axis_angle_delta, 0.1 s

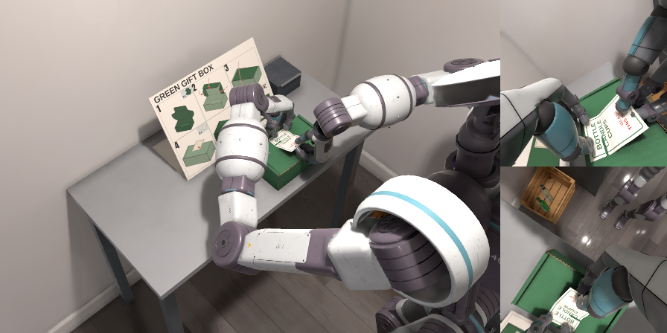R 562 -117 919, 81 1 -58, -58 0 -81, 0, tips 22 50 153, 30 66 154, 6 67 154. L 663 -122 902, 0 -6 -100, -8 99 -5, 25, tips 22 -35 153, 30 -81 155, 6 -81 154. Camera -140 754 2224, 45 -42 -79, -68 -73 0

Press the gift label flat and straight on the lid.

right position: 0.0 0.0 0.0; rotation: 0.69 0.70 0.20 0.1; thumb: 0.2 1.0 -0.3; index: -0.1 -0.6 -0.3; middle: 0.1 -0.4 -0.2
left position: 0.0 0.0 -0.8; rotation: -1.00 0.06 -0.03 0.4; gripper: 2.5; thumb: -0.1 0.0 0.0; index: 0.0 0.0 0.0; middle: 0.0 -0.1 0.0
